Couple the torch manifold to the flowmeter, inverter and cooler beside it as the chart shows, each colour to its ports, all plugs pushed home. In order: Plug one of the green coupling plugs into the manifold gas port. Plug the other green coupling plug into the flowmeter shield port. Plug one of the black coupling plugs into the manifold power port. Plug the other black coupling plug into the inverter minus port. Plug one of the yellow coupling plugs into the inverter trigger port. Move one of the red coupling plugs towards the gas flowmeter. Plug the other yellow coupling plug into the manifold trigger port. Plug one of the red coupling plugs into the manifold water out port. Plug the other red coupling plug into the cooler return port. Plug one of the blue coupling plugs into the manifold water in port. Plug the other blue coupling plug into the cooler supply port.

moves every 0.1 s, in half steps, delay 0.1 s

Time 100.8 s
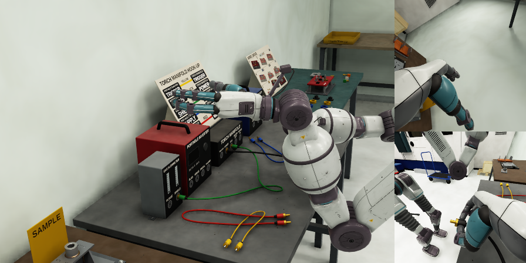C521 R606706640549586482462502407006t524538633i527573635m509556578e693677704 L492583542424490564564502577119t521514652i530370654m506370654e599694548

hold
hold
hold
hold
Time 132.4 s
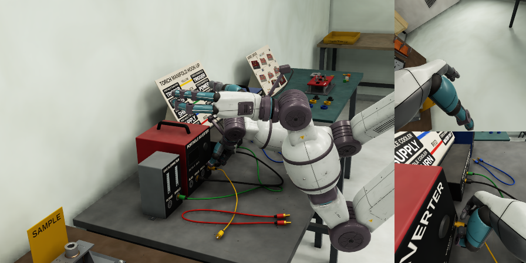C521 R506705688444583500548533581013t523535633i526582635m509554584e636677675 L492583542424490564564502577119t521514652i530370654m506370654e599694548

R563466463514502503500t501500501i500499501m500501506e540522511
R559474462511504503500m500501503e535520506
R547484465507502501500m500501502
R527494481
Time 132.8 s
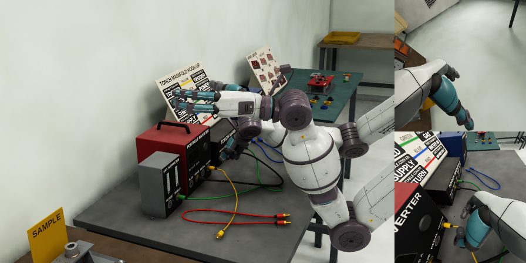C521 R519698681441581508549527583013t524534633i526582636m509555592e643681677 L492583542424490564564502577119t521514652i530370654m506370654e599694548

hold
hold
R499502499
hold
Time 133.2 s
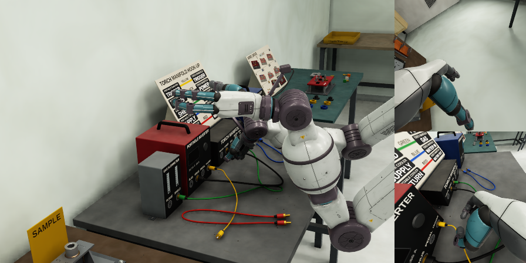C521 R521697679442581508549526583013t524534634i526582636m509555592e644682677 L492583542424490564564502577119t521514652i530370654m506370654e599694548

hold
B502500505
B507500519
B514500537
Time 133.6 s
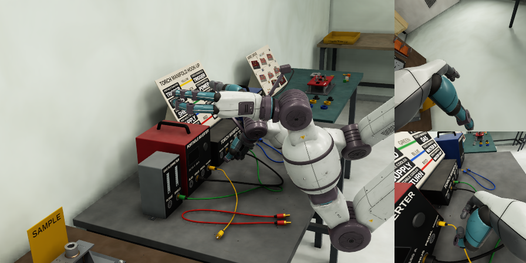C521 R519697677442581508548527584013t524535634i526582636m509555592e640682676 L492583540423490563563502577119t521514652i530370654m506370654e598694546

B520500550
R493504499501502499500 B521500552
B517500543
B510500526
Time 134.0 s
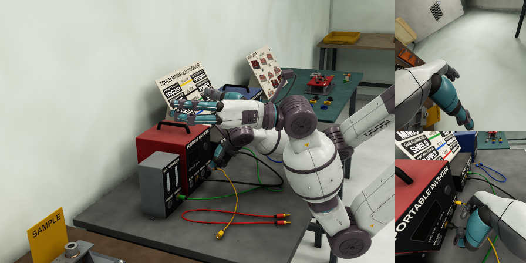C521 R496698655442581500536526590013t524535634i526582636m509555592e616682671 L489584515415491552552502586119t521514652i530370654m506370654e594694536

hold
hold
hold
hold
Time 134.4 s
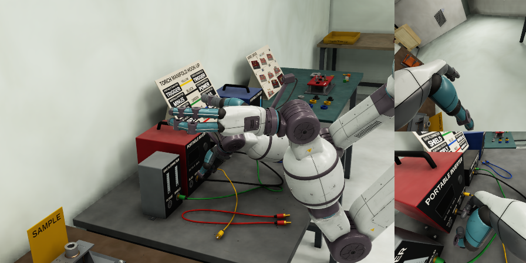C521 R494697650441581499534526591013t524535634i526582636m509555592e614682670 L490583510414490549549502587119t521514652i530370654m506370654e594694535

hold
hold
hold
hold
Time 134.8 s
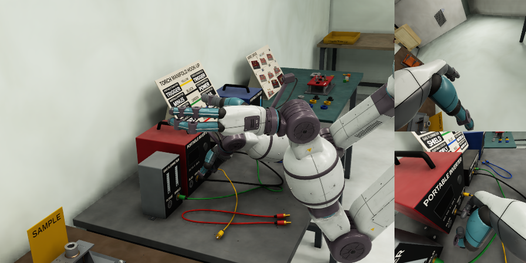C521 R493697650441581499534526591013t524535634i526582636m509555592e614682670 L489583510413490549549502587119t521514652i530370654m506370654e594694535

hold
hold
R503498497500492500500t500497500i499503500
R507494496500484500500t500494500i499507500
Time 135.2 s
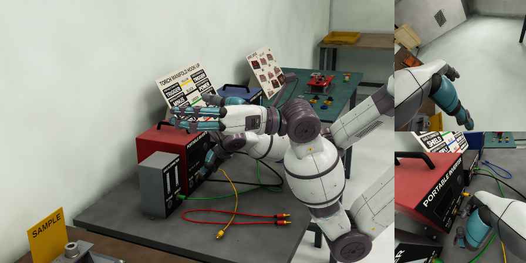C521 R493697650441581498533526591013t524534634i526582636m509555592e615682671 L490583510413490549549502587119t521514652i530370654m506370654e594694535

R513492493503474500500t500490501i499510499
R517490488503466500500t500489504i498510504
R518490487503464500500t496489510i497510510
R517490486501464501500t496490514i497509514e531490546
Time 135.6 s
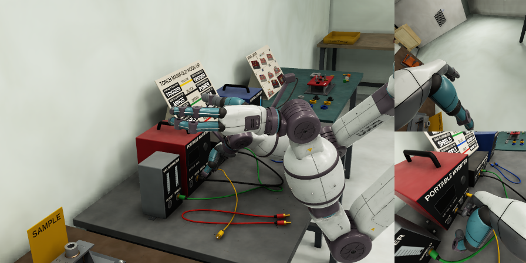C521 R496696648443581489517524596027t524525635i524591636m509555592e619682676 L490583510413490549549502587119t521514652i530370654m506370654e594694535

R515490487501464501500t498491514i498508514
R517490488501462501500t502494510
R517492486500462500500i500503504
R515490487500464500500
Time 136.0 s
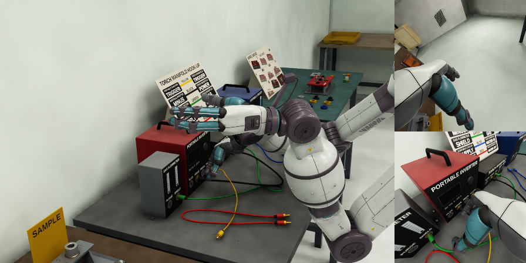C521 R499693644447581476490522597046t521513652i521604654m509555592e626680685 L490583510413490549549502587119t521514652i530370654m506370654e594694535

R515490487501464501500t501500500e528482543
R515494487501462501500
R515494487500462503500t498499499
R517494486500462503500t498499500
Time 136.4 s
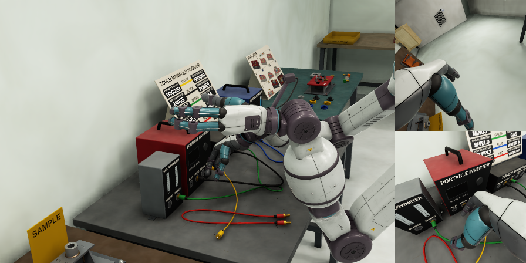C521 R503692641455582464464520591047t523512653i521604654m509555592e631676694 L490583510413490549549502587119t521514652i530370654m506370654e594694535

R515494484500462503500
R514494486501464501500
R514496486500464500500e519476535
R515496484499462501500e518474534
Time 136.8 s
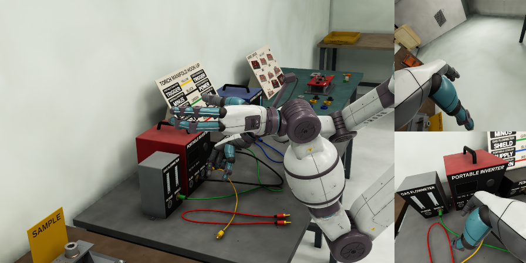C521 R507690636467582453437518576048t521511653i521604654m509555592e637672702 L490583510413490549549502587119t521514652i530370654m506370654e594694535

R515496484500462503500e518476531
R515496484500464503500e516478527
R514496486499464504500e512478525
R512498484497464503500
